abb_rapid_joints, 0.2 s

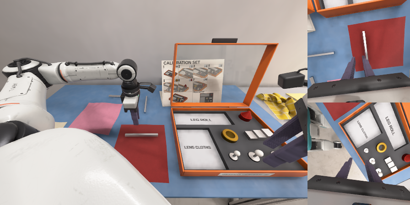R joints 98 29 -77 98 100 -106 -19, 440 -110 198, 0 0 -100, 100 0 0, 52. L joints 99 81 -97 128 92 -91 -4, 339 339 82, 0 0 -100, -77 -64 0, 27. Torso joints 343. Base. Head 40 40. Camera 135 55 482, 59 49 -64, 64 -77 0
T_ROB_R: MoveAbsJ [98.2,29.3,-76.9,98.0,99.7,-105.6,-19.1], vmax, fine, tool0;
T_ROB_R: g_MoveTo 51.7;
T_ROB_L: MoveAbsJ [98.9,81.0,-96.7,127.6,92.3,-90.5,-3.9], vmax, fine, tool0;
T_ROB_L: g_MoveTo 26.9;
Set_torso [343.2];
Set_base [0.0,0.0,0.0];
Set_head [40.0,40.0];

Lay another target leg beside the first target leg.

T_ROB_L: MoveAbsJ [98.6,83.5,-95.6,121.5,92.1,-92.2,-12.8], vmax, fine, tool0;
T_ROB_L: g_MoveTo 29.9;
Set_base [0.0,-0.1,0.0];
